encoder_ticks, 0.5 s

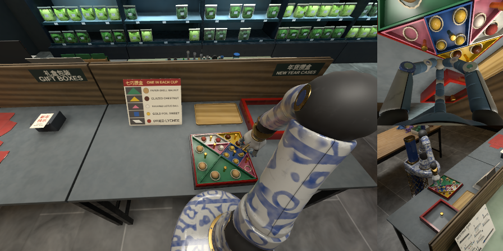R joints 34 16 9 132 -3 18 -25, 417 -164 105, 23 -8 -97, 97 5 23, 15, tips 0 -16 145, 13 7 145, -14 7 145. Torso joints 578. Base. Camera 17 147 749, 65 -3 -76, -5 -100 0
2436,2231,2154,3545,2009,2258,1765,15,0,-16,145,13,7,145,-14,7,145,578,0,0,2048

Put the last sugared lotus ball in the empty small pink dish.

2699,2275,2304,3656,2079,2177,1350,0,0,-9,142,4,1,140,-5,2,141,578,0,0,2048
